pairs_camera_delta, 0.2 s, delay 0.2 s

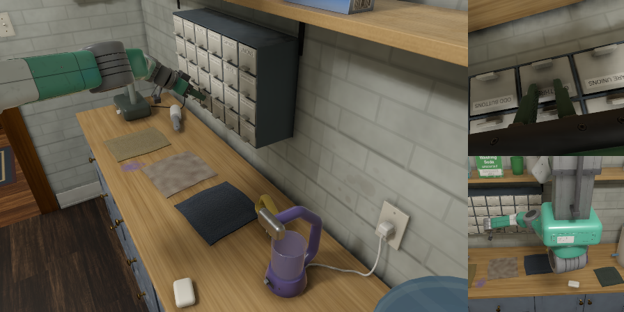R -123 -217 1233, 69 28 66, -51 -46 73, 24. Base. Camera 1570, -2 -84 -55

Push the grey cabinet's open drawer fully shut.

position x=-64 y=+13 z=-36 rotation rx=+0.0 ry=+0.0 rz=-0.1 grip=+36 | base forward=+0 left=+0 turn_left=+0.0
